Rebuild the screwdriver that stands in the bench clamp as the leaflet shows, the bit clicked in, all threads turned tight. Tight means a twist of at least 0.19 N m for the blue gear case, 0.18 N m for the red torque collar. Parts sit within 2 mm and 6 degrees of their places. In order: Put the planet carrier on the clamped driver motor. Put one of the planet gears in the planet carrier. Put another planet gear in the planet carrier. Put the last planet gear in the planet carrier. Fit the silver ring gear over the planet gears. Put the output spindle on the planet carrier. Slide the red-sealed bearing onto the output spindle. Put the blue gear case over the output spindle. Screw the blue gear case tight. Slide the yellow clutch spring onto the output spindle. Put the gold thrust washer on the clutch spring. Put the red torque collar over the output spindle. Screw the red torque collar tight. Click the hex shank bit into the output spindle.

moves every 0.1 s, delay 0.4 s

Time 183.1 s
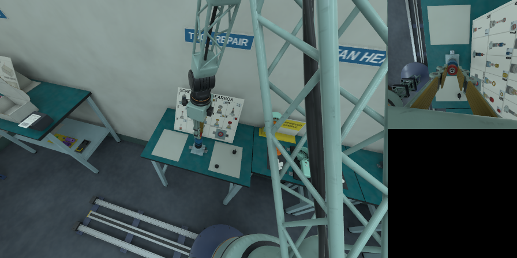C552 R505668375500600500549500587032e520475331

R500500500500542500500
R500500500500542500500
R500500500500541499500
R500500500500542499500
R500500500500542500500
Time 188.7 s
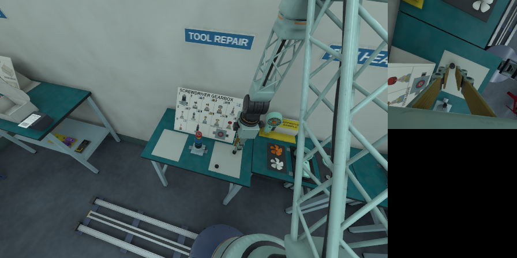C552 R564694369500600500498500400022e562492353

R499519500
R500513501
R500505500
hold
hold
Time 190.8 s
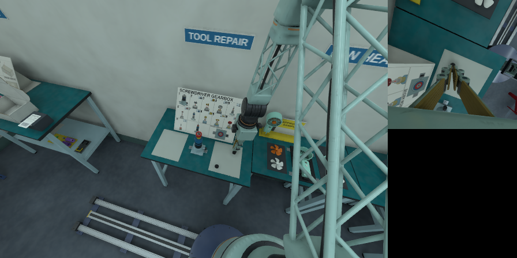C552 R561694369500600501498501400005e560492353

R451468505500501501500
R451468506
R451468506
R452469506
R451469505
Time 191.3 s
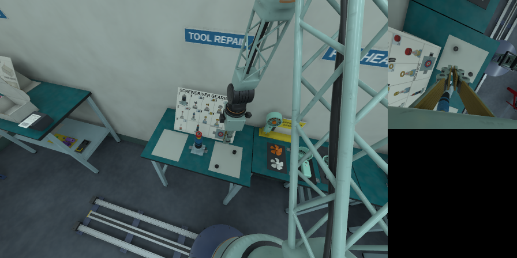C552 R543679371501600501498501400005e546481343

R452470505
R459476504499501502500
R467483505
R479493503
R488501502
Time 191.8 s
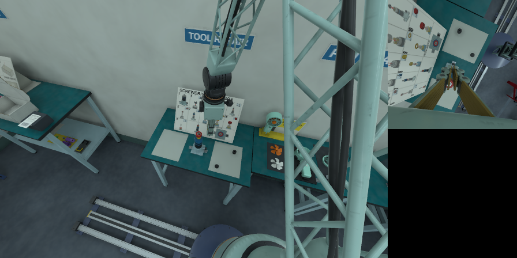C552 R516660374502600501497501400005e527469326

R495505501
R499505500
R500503500
hold
hold
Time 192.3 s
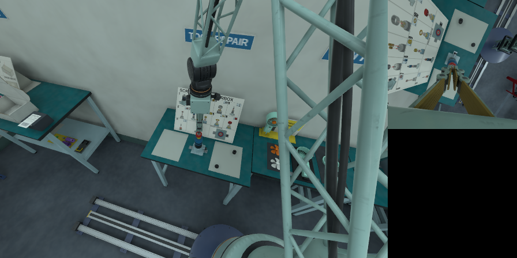C552 R505657375501600500496500400005e522467322

hold
R500503500
R500506500
R500506500
hold
hold
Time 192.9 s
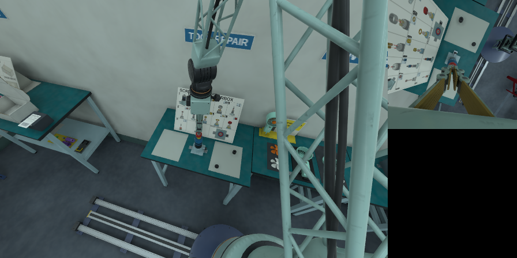C552 R505658375500600500496500400005e522468324

hold
R500502500
R500505500
R500508500
R500509500
R500509500
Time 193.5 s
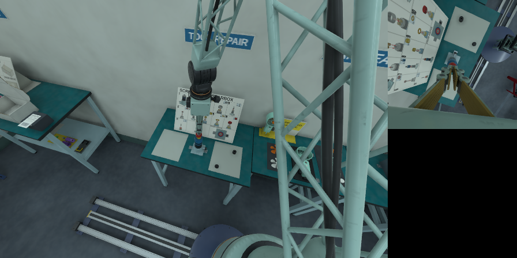C552 R505659375500600500496500400005e522469325

R500509500
hold
hold
hold
R500502500
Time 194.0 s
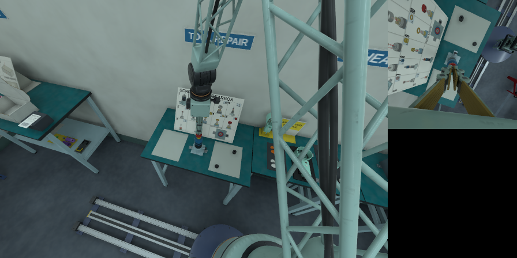C552 R505661375500600500496500400005e521471327

R500499500
R500498500
R500497500
R500497500
R500498500
hold
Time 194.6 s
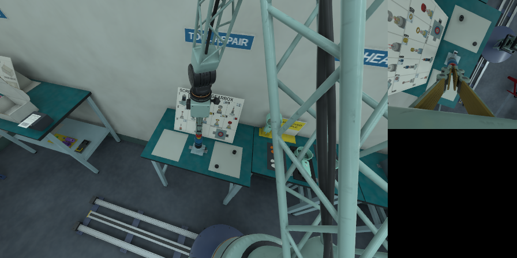C552 R505662375500600500496500400005e521471327

hold
R500500500
R500502500500500500524
hold
hold
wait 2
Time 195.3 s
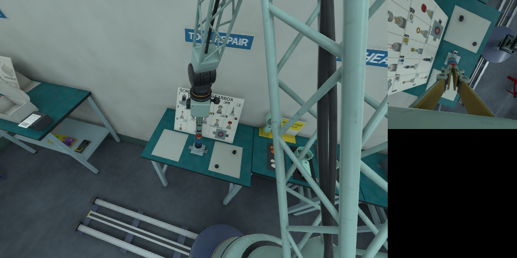C552 R505662375500600500496500400005e521471327

hold
R500500500500500500530
R500496500
R500490500
R500480500
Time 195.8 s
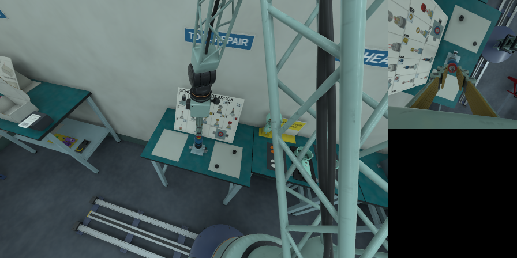C552 R505662375500600500496500400030e521471327

R500472500
R500466500
R500464500
R500468500
R500474500
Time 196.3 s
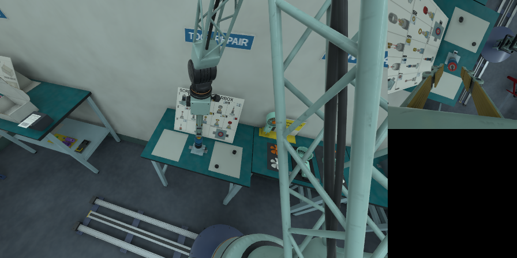C552 R505657375500600500496500400060e522468324

R500483501
R500489501
hold
R500499500
hold
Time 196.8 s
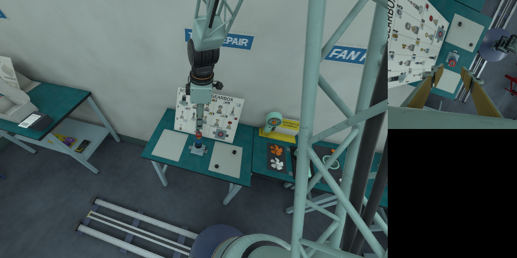C552 R505641375500600501496501400060e526459311

hold
hold
hold
hold
hold
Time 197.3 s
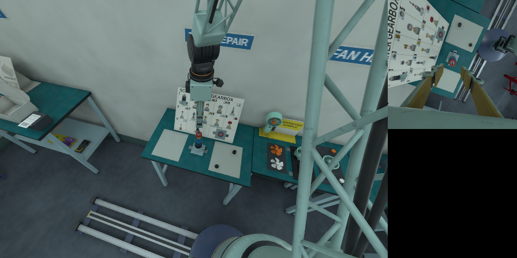C552 R505639375500600500496500400060e527458310

hold
hold
hold
hold
hold
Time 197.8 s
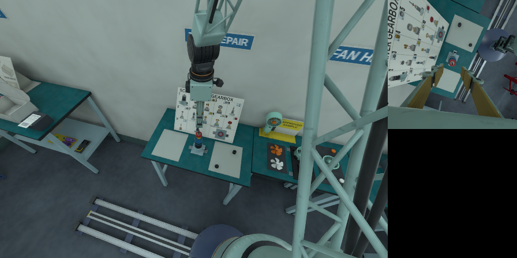C552 R505639375500600500496500400060e527458310

done
